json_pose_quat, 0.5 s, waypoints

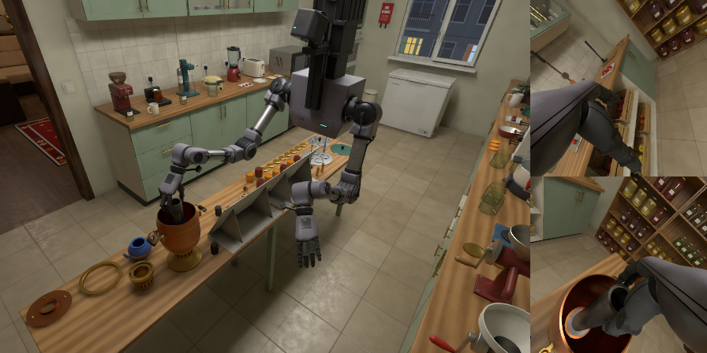R 694 -260 338, 0 -1 -100, 97 24 0, 64, tips 15 7 124, 24 86 126, 5 87 125, -11 40 64, -27 38 58. L 539 286 319, 4 25 -97, -83 -53 -17, 96, tips 15 12 123, 26 -105 124, 5 -106 125, -16 -106 122, -40 -102 103. Base. Camera 1188 607 1117, -65 -52 -55, -64 77 4
{"right": {"position": [0.694, -0.260, 0.338], "rotation": [0.005, 0.615, 0.788, -0.003], "gripper": 0.064, "thumb": [0.015, 0.007, 0.124], "index": [0.024, 0.086, 0.126], "middle": [0.005, 0.087, 0.125], "ring": [-0.011, 0.040, 0.064], "little": [-0.027, 0.038, 0.058]}, "left": {"position": [0.539, 0.286, 0.319], "rotation": [0.122, -0.874, 0.468, 0.043], "gripper": 0.096, "thumb": [0.015, 0.012, 0.123], "index": [0.026, -0.105, 0.124], "middle": [0.005, -0.106, 0.125], "ring": [-0.016, -0.106, 0.122], "little": [-0.040, -0.102, 0.103]}, "base": [0.000, 0.000, 0.000]}

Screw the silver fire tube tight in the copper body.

{"right": {"position": [0.693, -0.261, 0.338], "rotation": [0.001, 0.322, 0.947, -0.001], "gripper": 0.053, "thumb": [0.015, 0.009, 0.124], "index": [0.023, 0.078, 0.126], "middle": [0.005, 0.078, 0.125], "ring": [-0.011, 0.040, 0.065], "little": [-0.027, 0.037, 0.060]}, "left": {"position": [0.540, 0.286, 0.319], "rotation": [0.121, -0.874, 0.468, 0.042]}}
